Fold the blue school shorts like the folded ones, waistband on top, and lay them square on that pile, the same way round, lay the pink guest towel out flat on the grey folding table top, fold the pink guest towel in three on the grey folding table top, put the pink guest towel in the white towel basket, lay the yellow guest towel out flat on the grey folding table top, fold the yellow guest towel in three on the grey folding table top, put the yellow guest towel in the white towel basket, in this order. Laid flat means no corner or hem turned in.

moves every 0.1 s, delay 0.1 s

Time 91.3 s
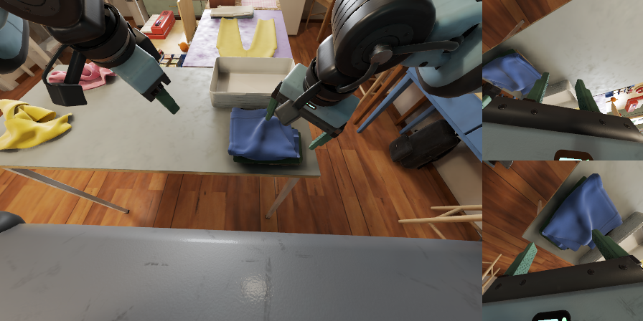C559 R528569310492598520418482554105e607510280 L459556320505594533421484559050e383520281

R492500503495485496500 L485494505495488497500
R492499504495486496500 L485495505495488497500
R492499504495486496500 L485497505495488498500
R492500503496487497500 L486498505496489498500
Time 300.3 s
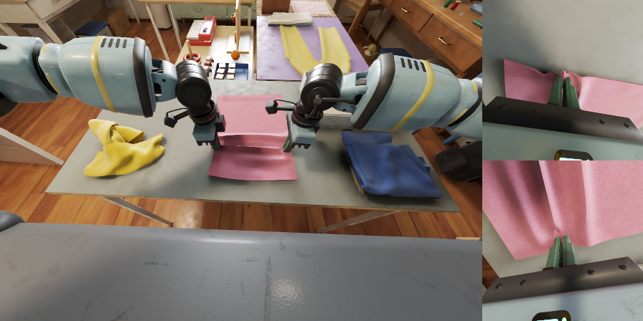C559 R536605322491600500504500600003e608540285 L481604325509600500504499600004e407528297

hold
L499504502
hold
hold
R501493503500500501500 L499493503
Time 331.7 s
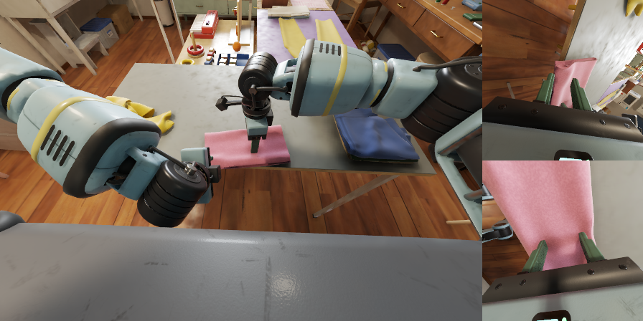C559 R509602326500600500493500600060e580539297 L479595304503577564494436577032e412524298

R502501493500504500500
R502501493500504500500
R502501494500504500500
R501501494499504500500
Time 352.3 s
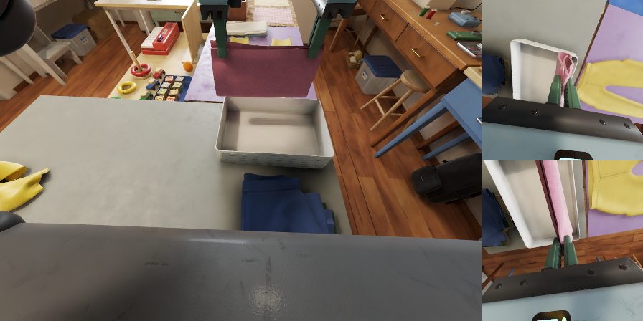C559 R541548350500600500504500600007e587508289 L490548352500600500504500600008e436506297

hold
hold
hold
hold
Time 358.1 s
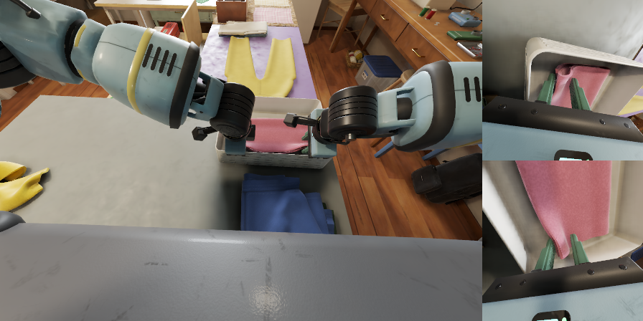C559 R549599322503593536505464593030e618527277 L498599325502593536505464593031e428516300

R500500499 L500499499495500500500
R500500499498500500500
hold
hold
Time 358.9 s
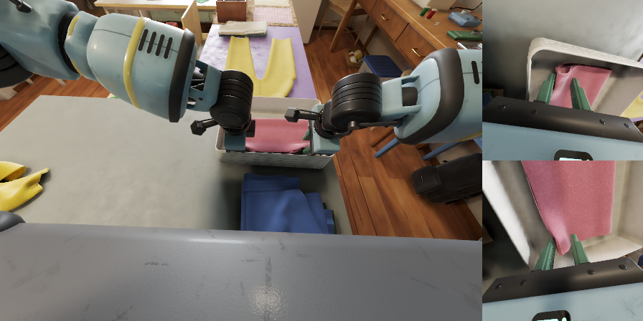C559 R549597321502596529504471596030e618526277 L498597323502596529505471595031e426516299

R500486498496500500500 L500486498496500501500e499490497
R500486499496500500500 L500486499496500500500
R500487499496500500500 L500487500496500500500
R500489500496500500500 L500490500496500500500
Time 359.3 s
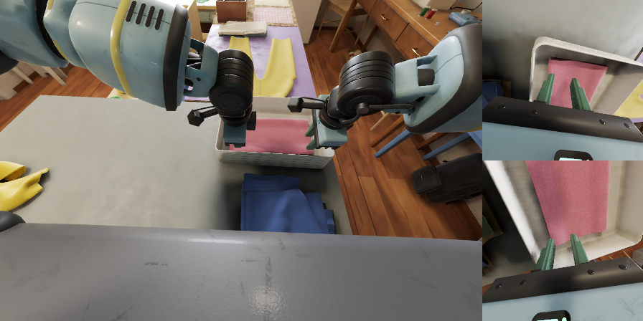C559 R549591320501597524504476597030e618523276 L498591322501597524505476597031e425512298

R500494500 L500494500
R500498500 L500498500
hold
hold
R501493499498500500515 L499492500499495500515
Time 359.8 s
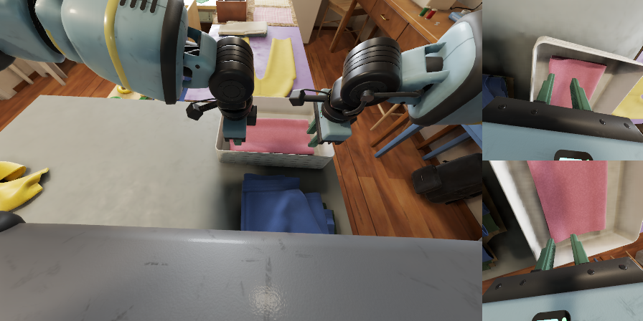C559 R549588320501598521504479598030e618522276 L498588322501598521505479598031e425512298

R502484499497499500500e501491497 L498484499497491500500
R502479499497499500500e501487496 L498479498496488500500
R502479498496499500500 L498479498496487500500
R502482498496498500500 L497481498496486500500
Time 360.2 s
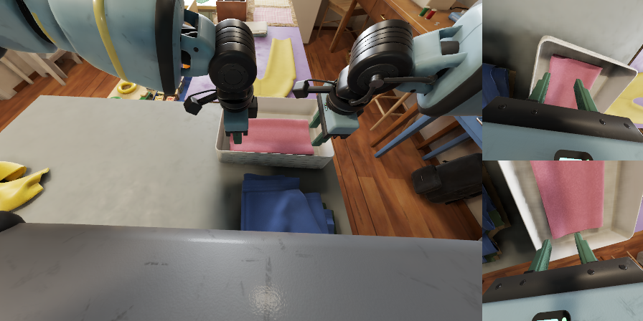C559 R550583319501598518503482598045e618519275 L498583322499598518494482598046e425509297

R501485498496496500500 L496482498497485500500
R502488497497494500500 L496484498497484499500
R502489497498492500500 L495485497498483499500
R502491497498490499500 L494486497498483499500e497489495
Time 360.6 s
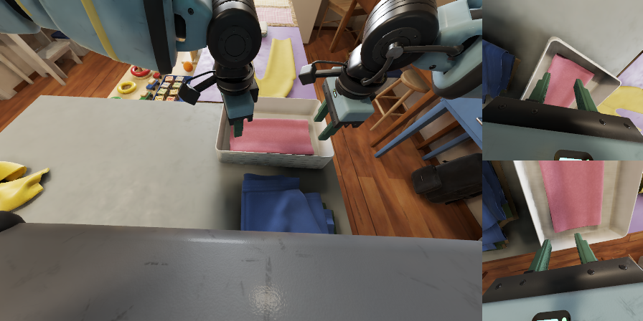C559 R550576318500599513498487599045e618516274 L496575321497599513472487595046e424506296

R502492496498489499500 L494487496498482499500e497488494
R501492496498489499500 L494487496499481498500
R502492496498489499500 L494487496499481498500
R502492497498489499500 L493486496498481499500
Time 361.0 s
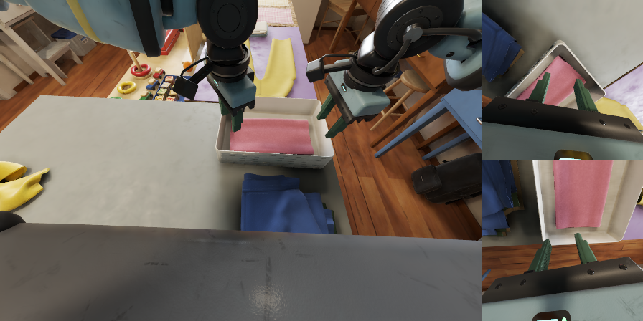C559 R551572317499600510482490598045e619516273 L493569319496599510447489584046e422501294

R502493496498490500500 L492488496498481499500
R501494496498490500500 L492489496498481498500
R501494496498489499500 L491490495498481498500e492491493
R501495496498489499500 L491491495498482499500
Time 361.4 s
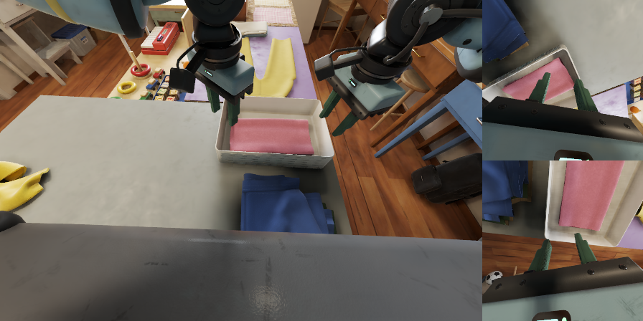C559 R552569315498600507466493594045e620515272 L490564317496600506425493565046e419498291

R502495496498489499500 L491492495499482499500e490498496
R502496496498490499500 L491493495498482499500e487505499
R500497496498491500500 L490494495498483499500e486504498
R500498496498491500500 L490496495498484499500
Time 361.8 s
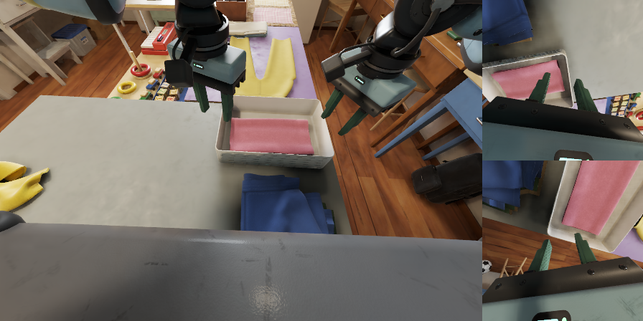C559 R553567313499600504451496587045e620515272 L486560315497600503409496542046e415497289

R501498496498491499500 L491496495499484499500e488502497
R501498496498491499500 L491497495499485499500e487507499
R500499496499492500500 L491498495499487499500
R500500496499493500500 L492499496499488499500
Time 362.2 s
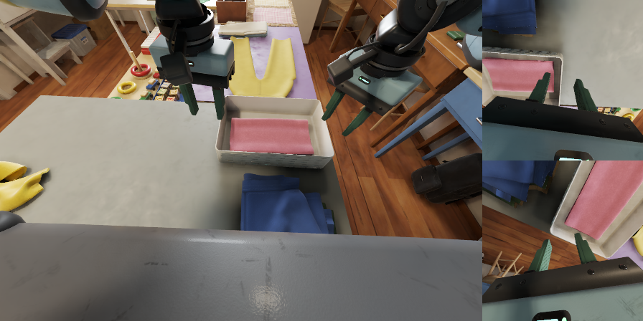C559 R553566311500600501440499580045e620515272 L482558313498600501402498520046e410499289

R500500497499494499500e499497500 L494499496499489499500
L496500498499494499500
R500500500499499500500
hold
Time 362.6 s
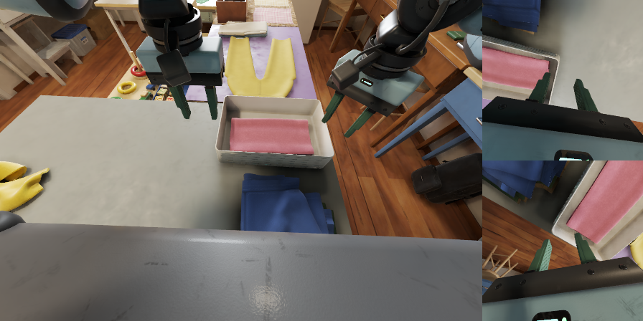C559 R553566310500600500433500575045e620514272 L479558311500600500400500505046e406499287

R501500500500500500500
hold
B500501500
B499503500
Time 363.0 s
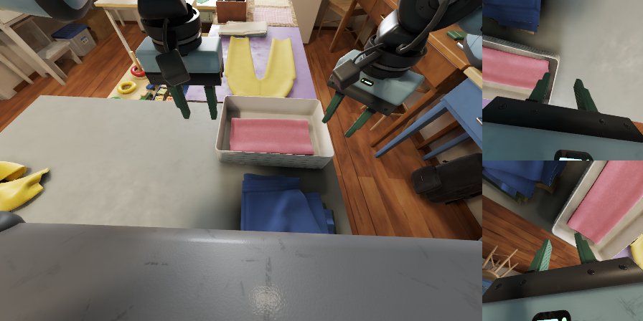C559 R553566310500600499433500574045e620514272 L479558311500600500400500505046e406499287

B498506500
B497508500
B497510500
B496513500
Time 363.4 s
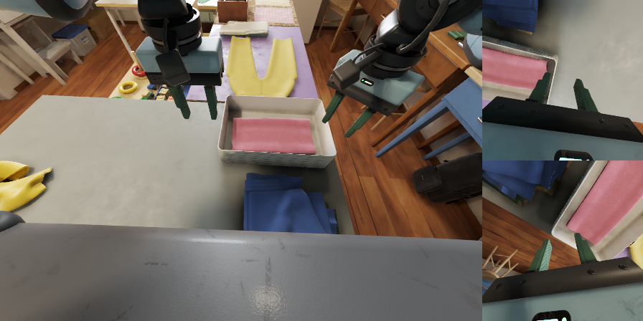C559 R553566310500600499433500574045e620514272 L479558311500600500400500505046e406499287

B495515499
B495517499
B494519500
B493521500
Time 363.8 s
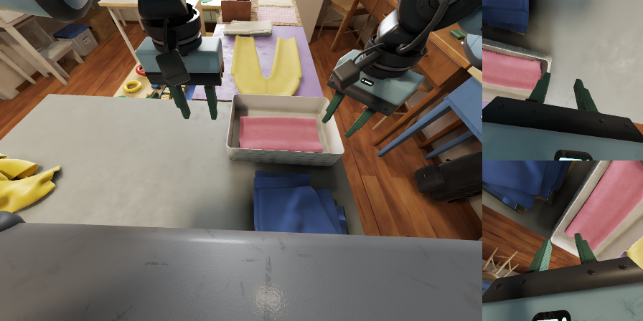C559 R553566310500600499433500574045e620514272 L479558311500600500400500505046e406499287

B492523499
B492525499
B492527500
B491529500
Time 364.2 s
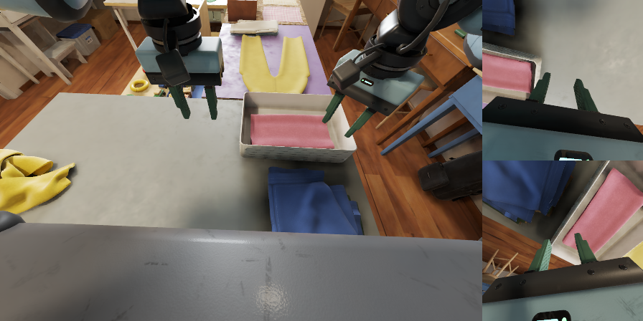C559 R553566310500600499433500574045e620514272 L479558311500600500400500505046e406499287

B490531499
B490532499
B490533499
B489534499
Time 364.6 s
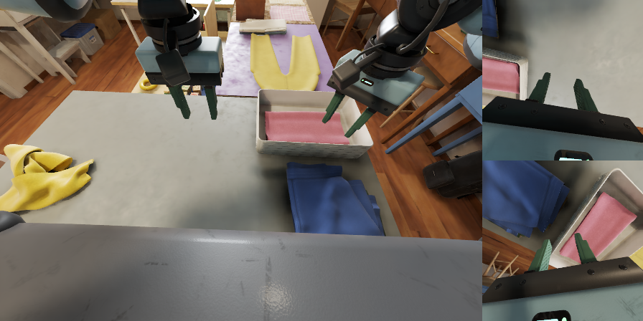C559 R553566310500600499433500574045e620515272 L479558311500600500400500505046e406499287

B489535499
B488537499
B488538499
B488539499
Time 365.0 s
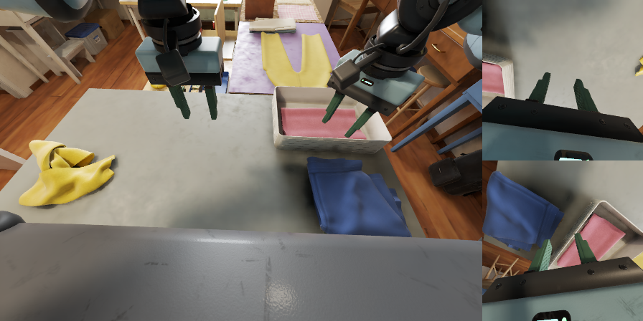C559 R553566310500600499433500574045e620514272 L479558311500600500400500505046e406499287

B488539499
B487540499
B487540500
B487540500
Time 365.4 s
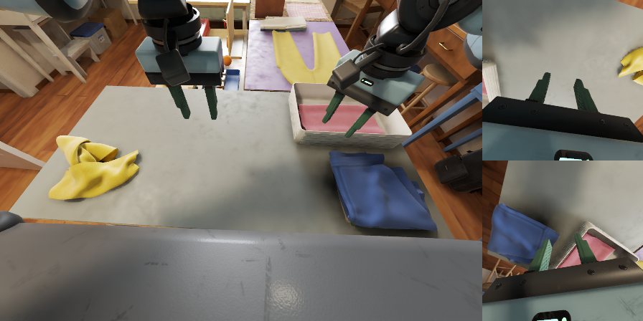C559 R553566310500600499433500574045e620514272 L479558311500600500400500505046e406499287

B487540499
B487541499
B488541499
B488540499
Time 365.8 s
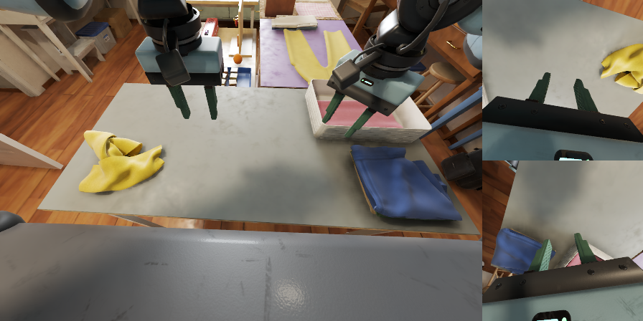C559 R553566310500600499433500574045e620514272 L479558311500600500400500505046e406499287

B487539499
B487538499
B488538499
B488538499
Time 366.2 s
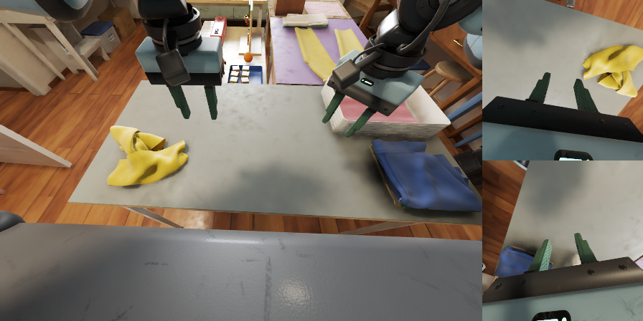C559 R553566310500600499433500574045e620514272 L479558311500600500400500505046e406499287

B489537499
B489535499
B489534499
B490533500
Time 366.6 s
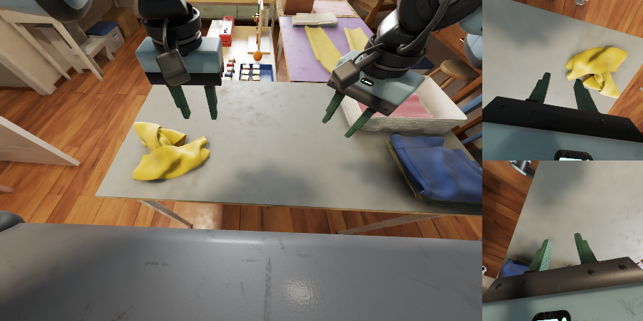C559 R553566310500600499433500574045e620514272 L479558311500600500400500505046e406499287

B490531500
B490530499
B491528499
B492526499
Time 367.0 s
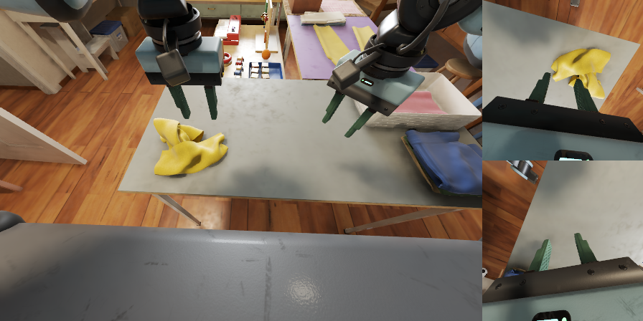C559 R553566310500600499433500574045e620514272 L479558311500600500400500505046e406499287

B492524500
B493523500
B494521499
B494519499
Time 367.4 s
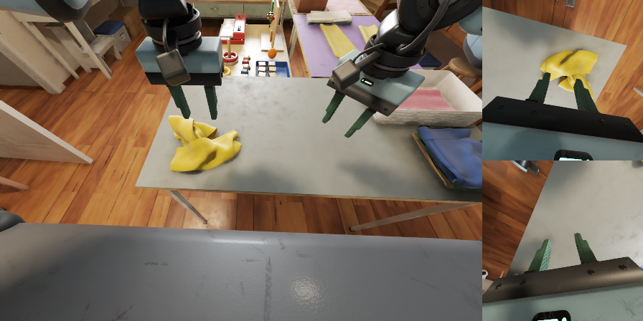C559 R553566310500600499433500574045e620514272 L479558311500600500400500505046e406499287

B494517500
B495514500
B496512500
B497510500
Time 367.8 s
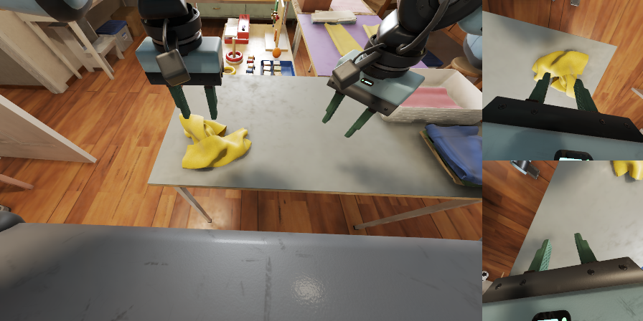C559 R553566310500600500433500574045e620514272 L479558311500600500400500505046e406499287

B498508500
R500500500 B499505499
hold
hold
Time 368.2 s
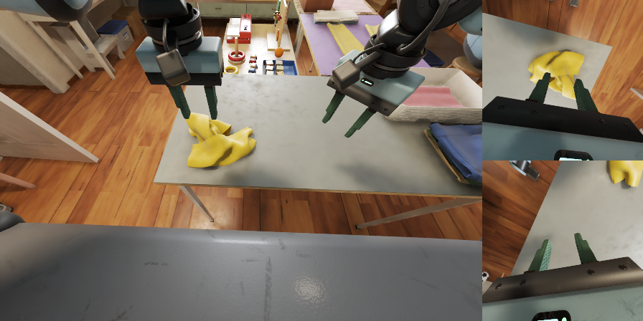C559 R553566310500600499433500574045e620514272 L479558311500600500400500505046e406499287

hold
hold
hold
R496500503500500500505 L497500501500505500495
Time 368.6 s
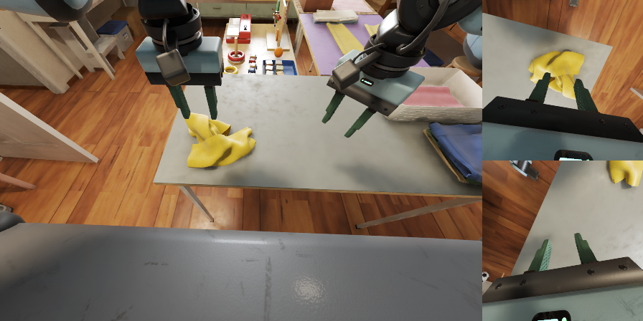C559 R553566310500600499433500574045e620514272 L479558311500600500400500505046e406499287

R493500507499500501500 L495501502501509499500
R490501509 L493502502501511499500
R488501510499500501500 L492502503501513499500
R487501511499501502500 L491503503502514499500
